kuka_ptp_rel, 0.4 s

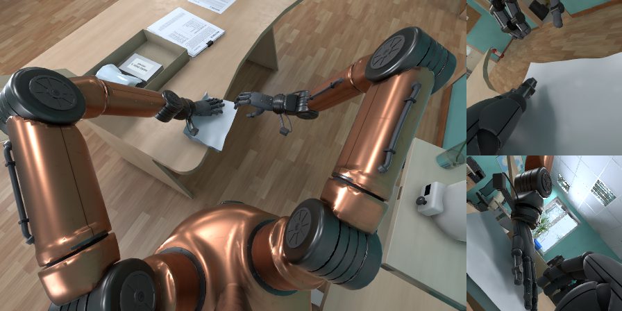R joints 36 50 7 106 -103 -55 17, 489 -173 792, 32 52 -79, 41 67 62, 44, tips 12 11 104, 18 68 105, 4 68 105, -10 68 102. L joints 3 64 16 96 9 0 -70, 526 -45 732, 4 -5 -100, -53 84 -7, 27, tips 46 -87 62, 22 -122 80, 3 -132 82, -15 -122 81. Torso joints 33. Camera 40 -16 1401, 43 -12 -90, -26 -97 0

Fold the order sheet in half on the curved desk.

L: PTP_REL {A1 2.42, A2 -1.69, A3 1.27, A4 4.66, A5 -0.94, A6 -2.46, A7 -0.60}
L: GRIP(22.5)
L: SET_index({index_x 0.2, index_y -0.5, index_z -0.9})
L: SET_middle({middle_x 0.7, middle_y 1.6, middle_z 1.8})
L: SET_ring({ring_x -0.2, ring_y 0.9, ring_z 0.9})
